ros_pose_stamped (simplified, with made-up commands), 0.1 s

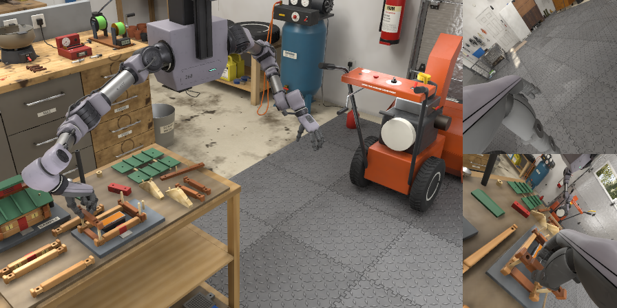R 329 -670 857, 18 5 -98, -20 98 2, 11, tips 15 35 124, 22 62 125, 5 60 125, -12 42 56, -28 39 51. L 303 444 709, 0 0 -100, -100 0 0, 96, tips 15 12 123, 26 -105 124, 5 -106 125, -16 -106 122, -40 -102 103. Base. Camera 1561 -1089 1755, -67 56 -49, 65 76 -1
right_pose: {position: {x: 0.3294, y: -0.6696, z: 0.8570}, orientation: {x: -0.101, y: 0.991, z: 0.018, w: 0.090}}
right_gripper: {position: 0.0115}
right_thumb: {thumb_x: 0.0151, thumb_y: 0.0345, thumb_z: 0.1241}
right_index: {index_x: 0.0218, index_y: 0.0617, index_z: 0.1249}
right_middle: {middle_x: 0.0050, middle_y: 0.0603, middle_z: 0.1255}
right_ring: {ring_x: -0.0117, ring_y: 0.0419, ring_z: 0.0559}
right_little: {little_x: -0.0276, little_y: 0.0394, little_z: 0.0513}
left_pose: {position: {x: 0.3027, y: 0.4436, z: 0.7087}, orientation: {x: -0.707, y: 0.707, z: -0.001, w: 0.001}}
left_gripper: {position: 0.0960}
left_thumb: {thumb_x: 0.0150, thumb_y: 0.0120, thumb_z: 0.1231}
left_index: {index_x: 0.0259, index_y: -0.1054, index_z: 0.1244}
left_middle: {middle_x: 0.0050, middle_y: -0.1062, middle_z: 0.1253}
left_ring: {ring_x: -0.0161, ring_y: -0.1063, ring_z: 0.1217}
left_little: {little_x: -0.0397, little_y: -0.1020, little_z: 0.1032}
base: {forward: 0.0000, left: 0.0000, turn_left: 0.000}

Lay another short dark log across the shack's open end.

right_pose: {position: {x: 0.3294, y: -0.6695, z: 0.8535}, orientation: {x: -0.101, y: 0.991, z: 0.017, w: 0.090}}
right_gripper: {position: 0.0004}
right_thumb: {thumb_x: 0.0202, thumb_y: 0.0707, thumb_z: 0.1056}
right_index: {index_x: 0.0198, index_y: 0.0425, index_z: 0.1169}
right_middle: {middle_x: 0.0050, middle_y: 0.0399, middle_z: 0.1145}
right_ring: {ring_x: -0.0116, ring_y: 0.0420, ring_z: 0.0558}
right_little: {little_x: -0.0273, little_y: 0.0395, little_z: 0.0513}
left_pose: {position: {x: 0.3026, y: 0.4436, z: 0.7086}, orientation: {x: -0.707, y: 0.707, z: -0.001, w: 0.000}}
